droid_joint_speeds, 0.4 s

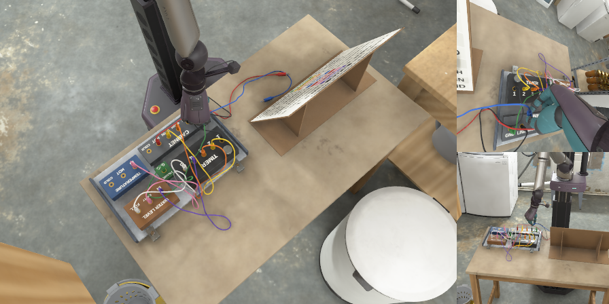R joints 33 49 8 111 -70 13 70, 431 -194 137, -35 12 -93, 77 -53 -35, 0, tips 13 36 124, 16 58 125, 7 45 64, -10 43 57, -22 42 52. Torso joints 863. Base. Camera 930 -433 1149, -33 21 -92, 63 77 -5

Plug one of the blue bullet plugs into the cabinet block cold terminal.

[1.05, 0.20, 0.49, -0.10, -0.03, -0.42, -0.39, 1.00, 0.001, -0.003, 0.000, 0.001, 0.006, 0.001, 0.000, 0.000, -0.003, 0.000, 0.000, 0.000, -0.001, 0.000, -0.003, 0.000, 0.000, 0.000, 0.000]
